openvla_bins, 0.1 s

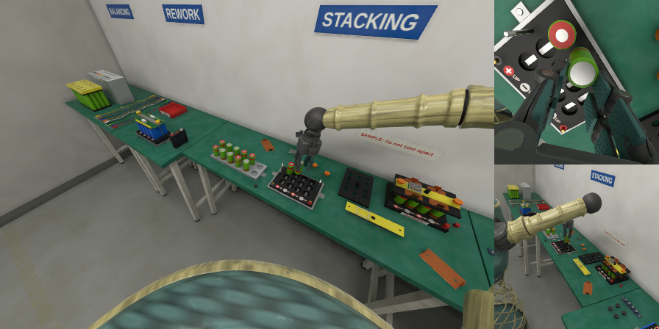R 254 2 759, 0 72 70, 100 -5 4, 31. Camera 644, 0 -71 -70

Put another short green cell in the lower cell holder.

128 128 129 128 128 128 51
